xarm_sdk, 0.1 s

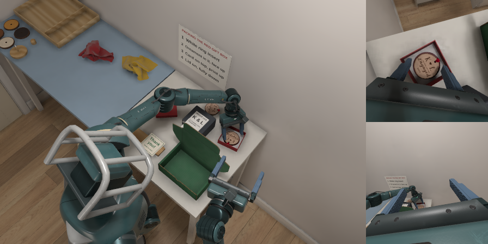R 450 -25 1290, 67 74 -7, 74 -66 13, 110. L 600 316 842, 4 -39 -92, -99 -12 1, 76. Base. Camera 170 -376 2215, 14 50 -85, 97 -23 2
right.set_servo_cartesian([450.2, -25.0, 1289.7, 118.9, -81.7, 109.0])
right.set_gripper_position(850)
left.set_servo_cartesian([599.9, 315.8, 842.1, 179.5, -23.0, -83.1])
left.set_gripper_position(585)
base.move(0.0, 0.0, 0.0)

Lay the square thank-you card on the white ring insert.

right.set_servo_cartesian([450.1, -24.9, 1289.8, 118.9, -81.7, 109.1])
left.set_servo_cartesian([593.2, 320.6, 875.0, 179.7, -23.5, -82.7])
left.set_gripper_position(786)
base.move(-0.2, -0.1, 0.0)
